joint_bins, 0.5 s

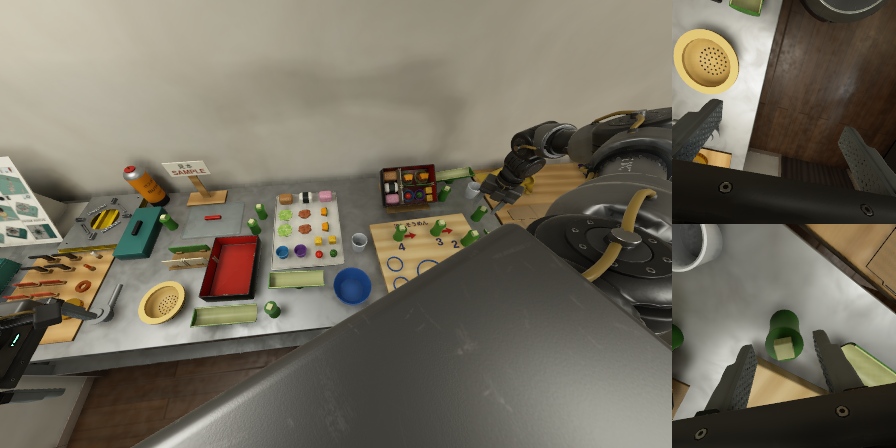R joints 76 81 -116 60 -53 17 -39, 303 -767 70, 0 1 -100, -91 -41 0, 54. L joints 121 55 -128 135 -70 4 -126, 380 359 253, 0 0 -100, -94 35 0, 110. Torso joints 876. Base. Camera 113 -35 711, 50 -28 -82, -49 -87 0

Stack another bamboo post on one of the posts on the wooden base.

106 118 126 118 151 137 138 125 128 128 128 128 128 128 128 255 128 128 128 128
